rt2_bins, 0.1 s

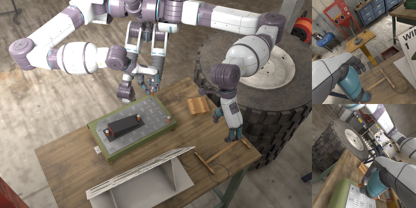R 505 168 137, 25 25 -93, -49 87 10, 0, tips 21 44 153, 25 72 155, 9 55 80. L 706 506 205, -13 -12 -98, -72 -67 17, 68, tips 22 -13 153, 33 -102 155, 9 -102 154. Base. Camera 1430 373 1255, -60 -12 -79, -19 98 0

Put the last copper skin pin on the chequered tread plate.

0 128 128 126 128 128 128 255 129 128 128 128 128 128 128 129 127 128 128 128 128 128 128 108 128 128 128 128 128 128 128 128 128 128 128 128
